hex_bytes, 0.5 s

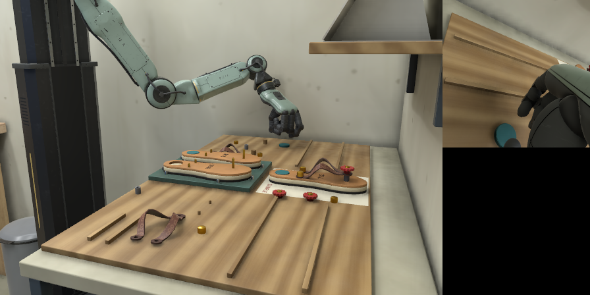R 214 298 1302, 0 100 0, 64 0 -77, 21, tips 22 28 128, 23 84 130, 8 52 89, -13 48 79. Base. Camera 343, 0 25 97, 100 0 0

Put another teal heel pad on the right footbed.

80980884B800800800D1B800800800800800800800800800800800800800800800
